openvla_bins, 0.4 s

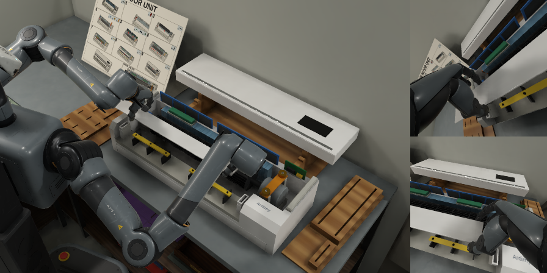R 87 96 1312, -45 47 76, 69 -36 63, 35, tips 17 10 123, 26 78 125, 6 45 63, -14 43 56. L -225 -83 1481, -27 62 74, -50 56 -65, 34, tips 16 -12 124, 27 -80 125, 6 -45 64, -14 -42 57. Base. Camera 1165, 0 -72 -69

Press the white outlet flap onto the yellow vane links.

147 173 109 125 133 128 53 128 128 128 128 128 128 128 128 128 128 128 128 152 174 118 125 135 129 51 128 128 128 128 128 128 128 128 128 128 128 128 128 128 128
